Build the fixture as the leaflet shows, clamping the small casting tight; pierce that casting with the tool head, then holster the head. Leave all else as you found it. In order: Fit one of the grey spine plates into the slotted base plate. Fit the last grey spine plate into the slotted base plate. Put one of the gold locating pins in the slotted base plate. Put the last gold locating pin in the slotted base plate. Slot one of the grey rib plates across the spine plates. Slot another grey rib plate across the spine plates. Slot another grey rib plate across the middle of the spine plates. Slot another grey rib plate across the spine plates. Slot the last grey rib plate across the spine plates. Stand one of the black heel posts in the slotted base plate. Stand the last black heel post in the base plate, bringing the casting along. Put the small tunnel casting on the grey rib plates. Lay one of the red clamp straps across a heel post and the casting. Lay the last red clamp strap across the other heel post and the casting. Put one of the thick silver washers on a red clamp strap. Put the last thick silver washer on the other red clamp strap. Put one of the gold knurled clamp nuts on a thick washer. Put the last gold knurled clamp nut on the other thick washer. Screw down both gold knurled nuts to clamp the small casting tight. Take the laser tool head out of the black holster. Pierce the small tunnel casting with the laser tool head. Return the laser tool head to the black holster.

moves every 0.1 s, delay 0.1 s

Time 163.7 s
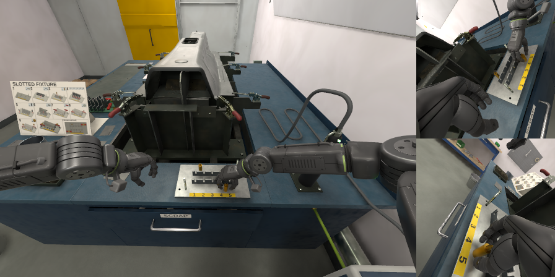C540 R519635339499600501404498528024t512521604i520558605m505558605r492534553l482533548e597556298 L455599323500600500449500414024t512479605i520442605m505442605r492466555l482467550e378543266 E500540

Rr500500502
Rr500500502l500500501
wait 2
R500485499t500505500i500496500m500495500r500500501 Lt500494500i500505500m500504500
R500469499 L501499499500499500500
R500453499i500496500m500495500 Lm500504500
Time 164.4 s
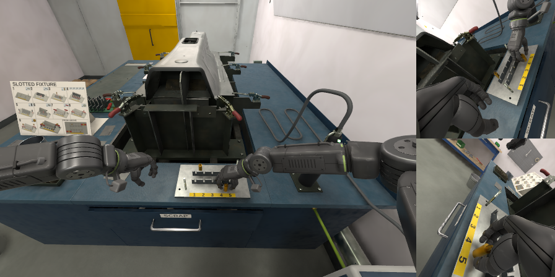C540 R519633339498600501404498528020t512523604i520556605m505556605r492534555l482533550e598554297 L455599323500600500449500414020t512477605i520445605m505444605r492466555l482467550e378543266 E500540

R501446497500501500500t501502500i500499500m500499500e508473492 Lt500496499
R508446495500506500500t501508498i499497499m500496498r500500499l500500499e512469487 Lt501490497i500504499m500504499r500500498l500500499
R515453490500511500500t500501500i500499500m500499500r500499500l501500500e517468481 Lt500500499i500501500m500501500r500500501l500500501
R523464487499517500500t500506498i500497499m500496499r500500499l501500499 Lt500503500r500500501l500500501
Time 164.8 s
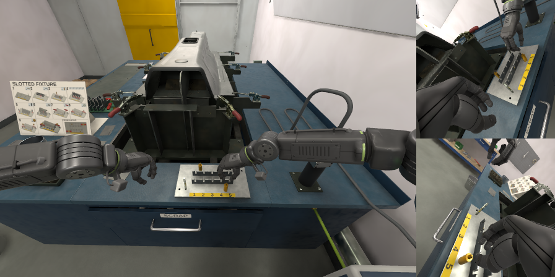C540 R520615338499600502405498532010t513529604i519553605m505551604r492534555l482533549e602544293 L455598323500600500450500414007t513469603i520449605m505448605r492466555l482467549e378543266 E500540

R527476484499521500500t500497501i500500501m500501501r500500501l500500501 Lr500500501
R530483483499523500500t500497501i500500501 Lt500502501
R530486482499523500500e527499469
R530487482499523499500e528507468
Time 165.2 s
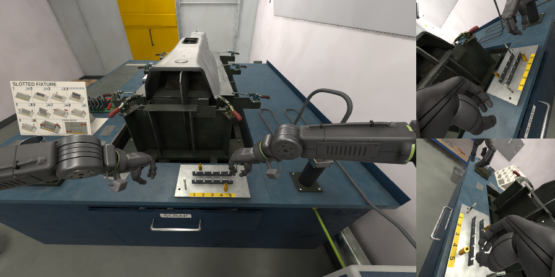C540 R529606333499600501415498553011t513528604i520552606m505551605r492534556l482533550e611538283 L455599323500600500450500414013t513473604i520448605m505448605r492466556l482467550e378543266 E500540

R530487482499523499500e524508469
R531487483499524499500e521505469
R530487483500524499500
R528488484500522499500
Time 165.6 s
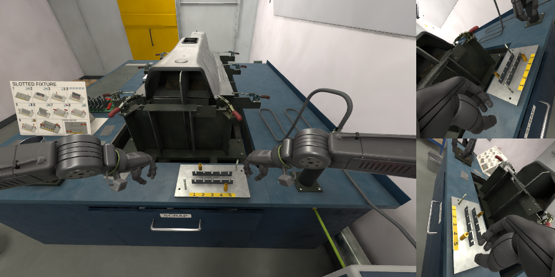C540 R539602327499600501433499575012t513527605i520552606m505552605r492534556l482533550e619541271 L455598323500600500450500414012t513473604i520448605m505448605r492466556l482467550e378543266 E500540

R525489485499519500500
R517492490499513500500
R509496494
hold
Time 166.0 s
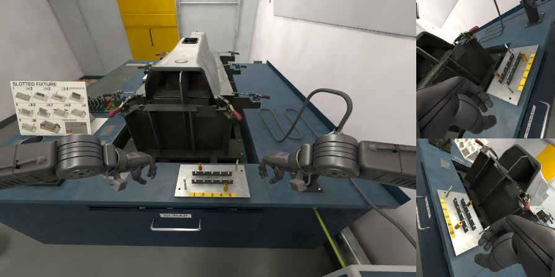C540 R547598323499600501450499587012t513527605i520552606m505552605r492534556l482533550e623543264 L455598323500600500450500414012t513473604i520448605m505448605r492466556l482467550e378543267 E500540

L499500500
hold
hold
hold
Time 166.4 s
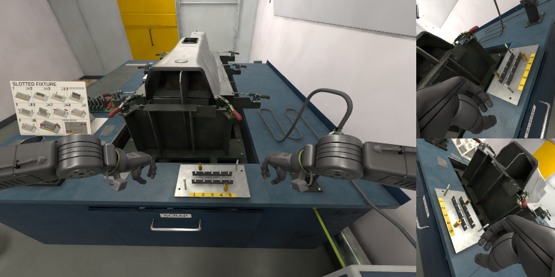C540 R547598323500600500451500587012t513527605i520552606m505552605r492534556l482533550e623543264 L455598323500600500450500414012t513473604i520448605m505448605r492466556l482467550e378543266 E500540

B499504500
B498509499
B498515498
B497520498
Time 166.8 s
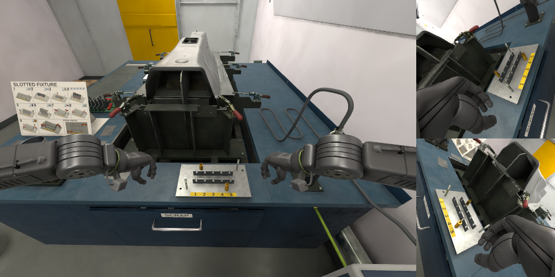C540 R547598323499600500451500587012t513527605i520552606m505552605r492534556l482533550e622543264 L455598323500600500450500414012t513473604i520448605m505448605r492466556l482467550e377543266 E500540

B496525498
B496529498
B495534498
B494538497
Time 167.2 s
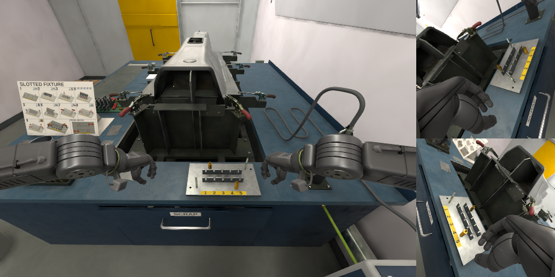C540 R547598323500600500451500587012t513527605i520552606m505552605r492534556l482533550e622543264 L455598323500600500450500414012t513473604i520448605m505448605r492466556l482467550e377543266 E500540

B493542496
B493546496
B492551496
B492554495
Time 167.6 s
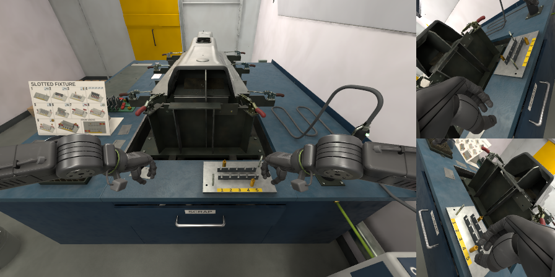C540 R547598323500600500451500587012t513527605i520552606m505552605r492534556l482533550e622543264 L455598323500600500450500414012t513473604i520448605m505448605r492466556l482467550e377543266 E500540

B491557495
B491561495
B490564495
B490566495
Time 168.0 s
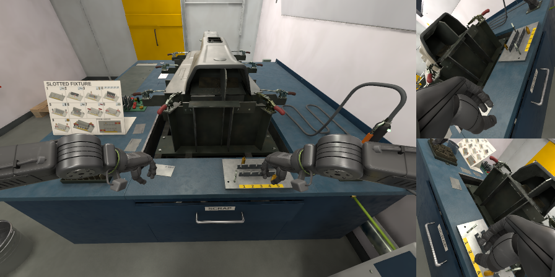C540 R547598323500600500451500587012t513527605i520552606m505552605r492534556l482533550e623543264 L455598323500600500450500414012t513473604i520448605m505448605r492466556l482467550e378543266 E500540

B490568494
B490570494
B489572494
B489573494
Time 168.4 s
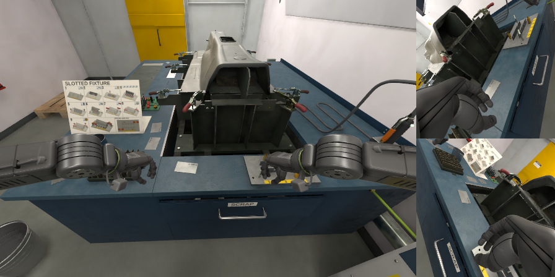C540 R547598323500600500451500587012t513527605i520552606m505552605r492534556l482533550e623543264 L455598323500600500450500414012t513473604i520448605m505448605r492466556l482467550e378543266 E500540

B489574494
B489574494
B488574494
B488574493
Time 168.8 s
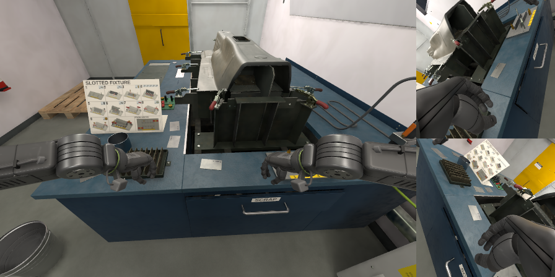C540 R547598323500600500451500587012t513527605i520552606m505552605r492534556l482533550e623543264 L455598323500600500450500414012t513473604i520448605m505448605r492466556l482467550e378543266 E500540

B489574493
B489574494
B489573494
B489571494
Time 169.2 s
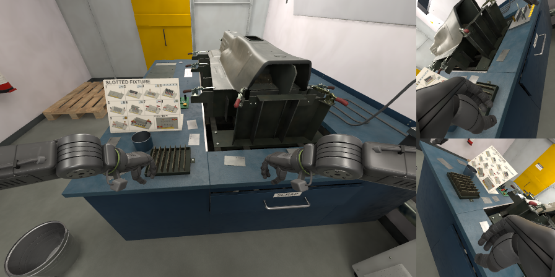C540 R547598323500600500451500587012t513527605i520552606m505552605r492534556l482533550e623543264 L455598324500600500450500414012t513473604i520448605m505448605r492466556l482467550e378543266 E500540

B490568494
B490566495
B490564495
B491562495
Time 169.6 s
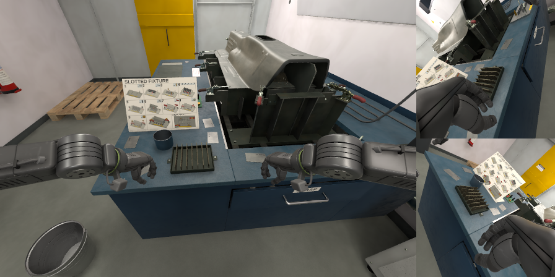C540 R547598323500600500451500587012t513527605i520552606m505552605r492534556l482533550e623543264 L455598324500600500450500414012t513473604i520448605m505448605r492466556l482467550e378543266 E500540

B491559495
B491555495
B492552496
B493548496
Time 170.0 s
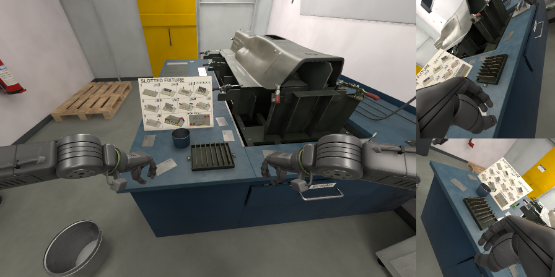C540 R547598323500600500451500587012t513527605i520552606m505552605r492534556l482533550e623543264 L455598324500600500450500414012t513473604i520448605m505448605r492466556l482467550e378543267 E500540

B493544496
B494539496
B495535497
B495531498
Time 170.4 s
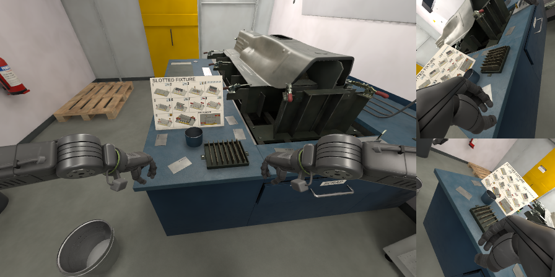C540 R547598323500600500451500587012t513527605i520552606m505552605r492534556l482533550e623543264 L455598324500600500450500414012t513473604i520448605m505448605r492466556l482467550e378543267 E500540

B496526498
B497521498
B498516499
B498511499
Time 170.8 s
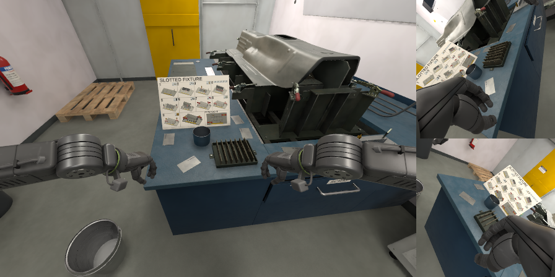C540 R547598323500600500451500587012t513527605i520552606m505552605r492534556l482533550e624543264 L455598324500600500450500414012t513473604i520448605m505448605r492466556l482467550e379543267 E500540

B499506499
B499503500
B499504500
B499508499
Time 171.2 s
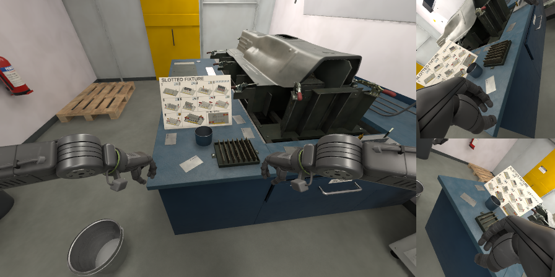C540 R547598323500600500451500587012t513527605i520552606m505552605r492534556l482533550e623543264 L455598323500600500450500414012t513473604i520448605m505448605r492466556l482467550e378543266 E500540

B498514498
B497519498
B497523498
B496527498
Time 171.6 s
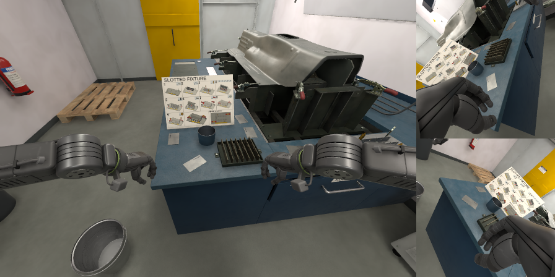C540 R547598323500600500451500587012t513527605i520552606m505552605r492534556l482533550e623543264 L455598323500600500450500414012t513473604i520448605m505448605r492466556l482467550e378543266 E500540

B495532497
B495537496
B494541496
B493545495
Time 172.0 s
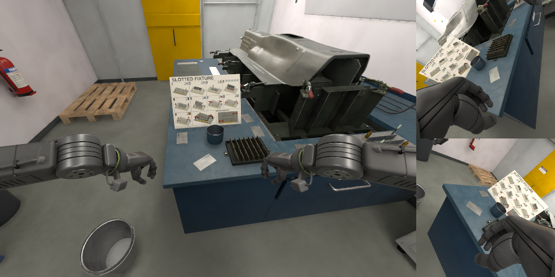C540 R547598323500600500451500587012t513527605i520552606m505552605r492534556l482533550e622543264 L455598323500600500450500414012t513473604i520448605m505448605r492466556l482467550e377543266 E500540

B493549495
B493553495
B492556495
B491559494
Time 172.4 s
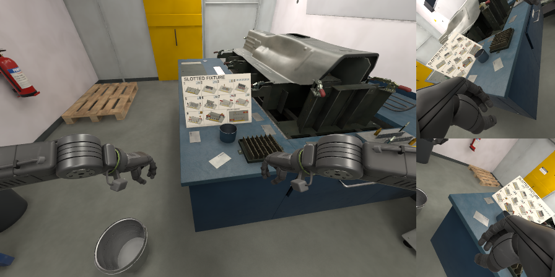C540 R547598323500600500451500587012t513527605i520552606m505552605r492534556l482533550e623543264 L455598323500600500450500414012t513473604i520448605m505448605r492466556l482467550e378543266 E500540

B491562493
B491564493
B490567493
B490569493
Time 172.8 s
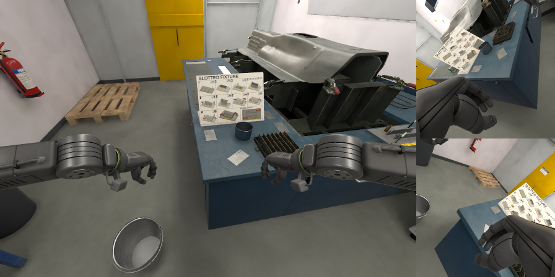C540 R547598323500600500451500587012t513527605i520552606m505552605r492534556l482533550e623543264 L455598323500600500450500414012t513473604i520448605m505448605r492466556l482467550e378543266 E500540

B490571493
B489572493
B489573493
B489574493
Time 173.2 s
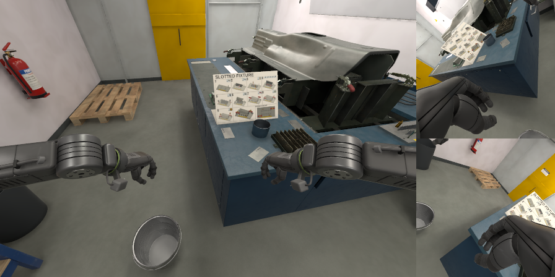C540 R547598323500600500451500587012t513527605i520552606m505552605r492534556l482533550e623543264 L455598324500600500450500414012t513473604i520448605m505448605r492466556l482467550e378543266 E500540

B489575492
B489575492
B489575493
B489575493
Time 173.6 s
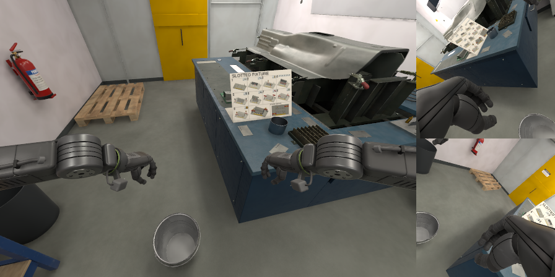C540 R547598323500600500451500587012t513527605i520552606m505552605r492534556l482533550e623543264 L455598324500600500450500414012t513473604i520448605m505448605r492466556l482467550e378543266 E500540

B490574492
B490573492
B490571493
B490569493
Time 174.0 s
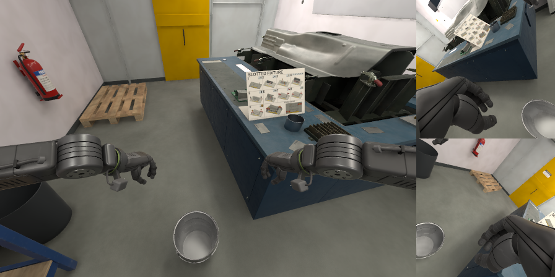C540 R547598323500600500451500587012t513527605i520552606m505552605r492534556l482533550e623543264 L455598324500600500450500414012t513473604i520448605m505448605r492466556l482467550e378543266 E500540

B490568493
B490566494
B491563494
B491560494
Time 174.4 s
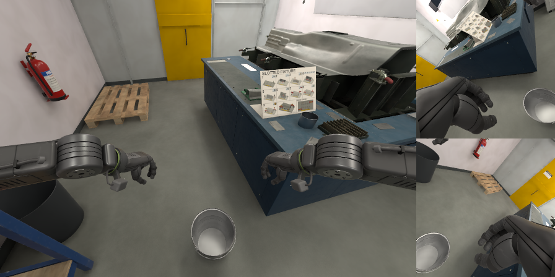C540 R547598323500600500451500587012t513527605i520552606m505552605r492534556l482533550e623543264 L455598324500600500450500414012t513473604i520448605m505448605r492466556l482467550e378543267 E500540

B492557494
B492553495
B493550495
B493546495
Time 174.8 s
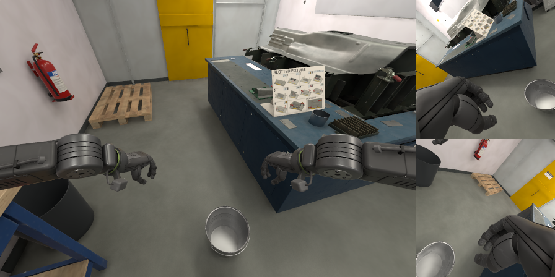C540 R547598323500600500451500587012t513527605i520552606m505552605r492534556l482533550e623543264 L455598324500600500450500414012t513473604i520448605m505448605r492466556l482467550e378543267 E500540

B494542496
B494538496
B495534496
B496529497
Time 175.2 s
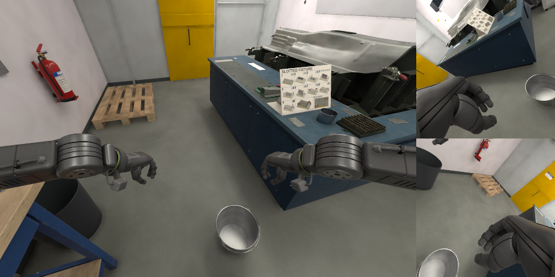C540 R547598323500600500451500587012t513527605i520552606m505552605r492534556l482533550e623543264 L455598324500600500450500414012t513473604i520448605m505448605r492466556l482467550e378543267 E500540

B496525498
B497520498
B498515498
B499510499
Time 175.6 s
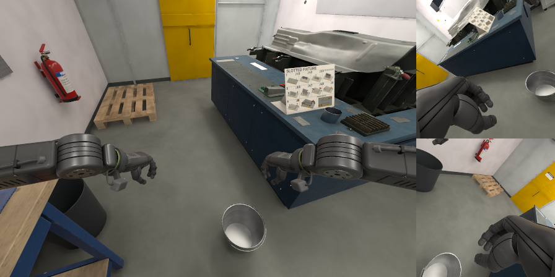C540 R547598323500600500451500587012t513527605i520552606m505552605r492534556l482533550e624543264 L455598324500600500450500414012t513473604i520448605m505448605r492466556l482467550e379543267 E500540

B499506500
hold
hold
hold
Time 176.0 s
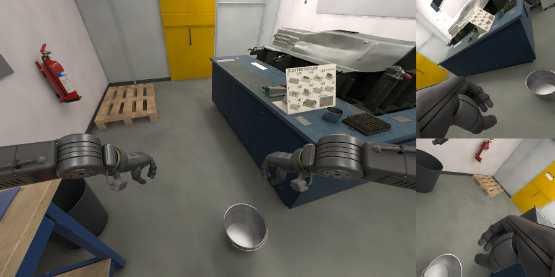C540 R547598323500600500451500587012t513527605i520552606m505552605r492534556l482533550e623543264 L455598324500600500450500414012t513473604i520448605m505448605r492466556l482467550e378543266 E500540

hold
hold
hold
B502502499
B506505497
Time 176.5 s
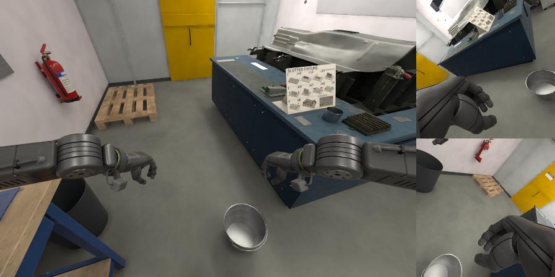C540 R547598323500600500451500587012t513527605i520552606m505552605r492534556l482533550e623543264 L455598324500600500450500414012t513473604i520448605m505448605r492466556l482467550e378543267 E500540

B511508494
B516511492
B521514490
B525517488
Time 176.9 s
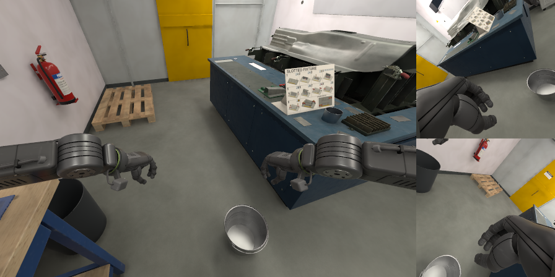C540 R547598323500600500451500587012t513527605i520552606m505552605r492534556l482533550e623543265 L455598324500600500450500414012t513473604i520448605m505448605r492466556l482467550e378543267 E500540

B529520486
B533522484
B537525482
B541528480
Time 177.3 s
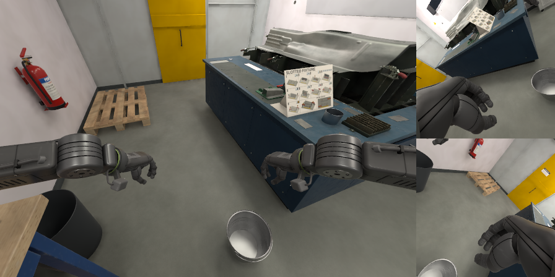C540 R547598323500600500451500587012t513527605i520552606m505552605r492534556l482533550e623543265 L455598324500600500450500414012t513473604i520448605m505448605r492466556l482467550e378543267 E500540

B544530478
B547532476
B551534475
B554536474
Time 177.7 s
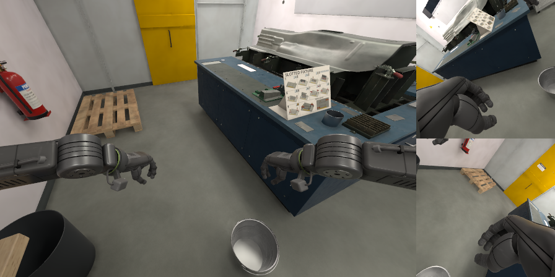C540 R547598323500600500451500587012t513527605i520552606m505552605r492534556l482533550e623543265 L455598324500600500450500414012t513473604i520448605m505448605r492466556l482467550e378543267 E500540

B555537473
B557538472
B559539471
B561540470
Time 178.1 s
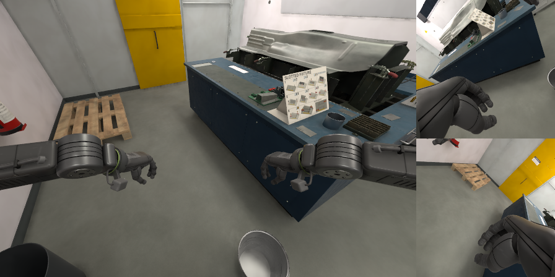C540 R547598323500600500451500587012t513527605i520552606m505552605r492534556l482533550e623543264 L455598324500600500450500414012t513473604i520448605m505448605r492466556l482467550e378543267 E500540

B562541470
B562542470
B562542470
B562541469
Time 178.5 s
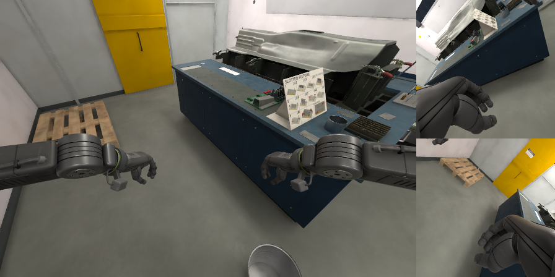C540 R547598323500600500451500587012t513527605i520552606m505552605r492534556l482533550e623543264 L455598324500600500450500414012t513473604i520448605m505448605r492466556l482467550e378543266 E500540

B562541470
B561541470
B560540471
B558539471
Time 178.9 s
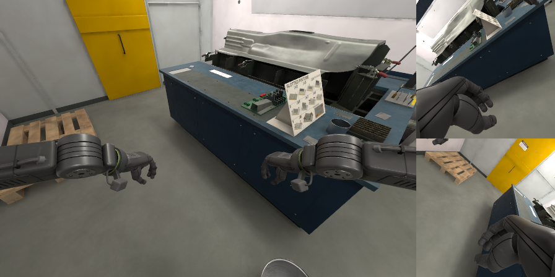C540 R547598323500600500451500587012t513527605i520552606m505552605r492534556l482533550e623543264 L455598323500600500450500414012t513473604i520448605m505448605r492466556l482467550e378543266 E500540

B556537472
B554536474
B552535475
B549533476
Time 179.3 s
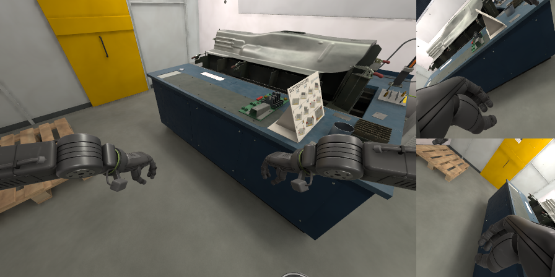C540 R547598323500600500451500587012t513527605i520552606m505552605r492534556l482533550e623543264 L455598323500600500450500414012t513473604i520448605m505448605r492466556l482467550e378543266 E500540

B545530478
B542528480
B538526481
B534524483
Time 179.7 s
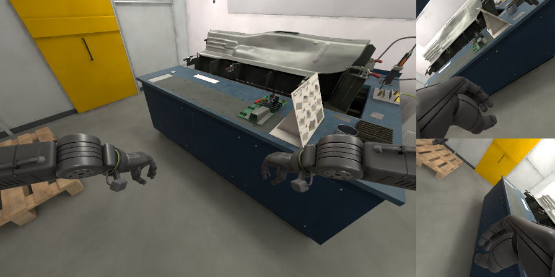C540 R547598322500600500451500587012t513527605i520552606m505552605r492534556l482533550e623543263 L455598323500600500450500414012t513473604i520448605m505448605r492466556l482467550e378543266 E500540

B530521485
B526518487
B522515489
B518512491
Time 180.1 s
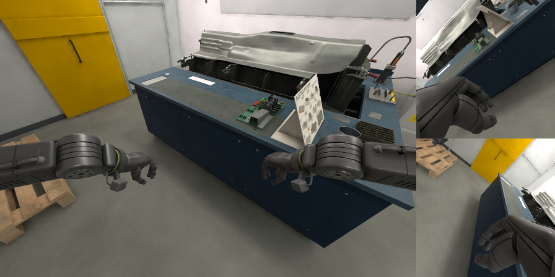C540 R547598322500600500451500587012t513527605i520552606m505552605r492534556l482533550e623543263 L455598323500600500450500414012t513473604i520448605m505448605r492466556l482467550e378543266 E500540

B513509494
B508505496
B503502498
B502502499
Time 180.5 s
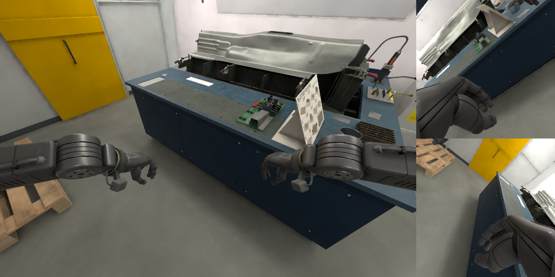C540 R547598322500600500451500587012t513527605i520552606m505552605r492534556l482533550e623543263 L455598323500600500450500414012t513473604i520448605m505448605r492466556l482467550e378543266 E500540

B505504497
B511508495
B516511492
B520514490
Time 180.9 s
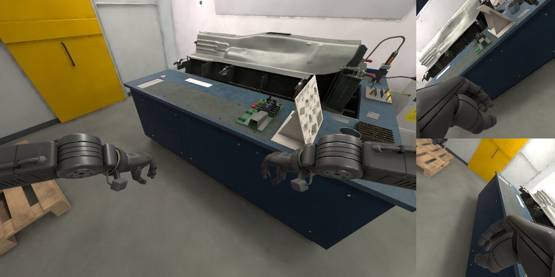C540 R547598323500600500451500587012t513527605i520552606m505552605r492534556l482533550e623543265 L455598324500600500450500414012t513473604i520448605m505448605r492466556l482467550e378543267 E500540

B524517488
B528521486
B533524484
B537526482
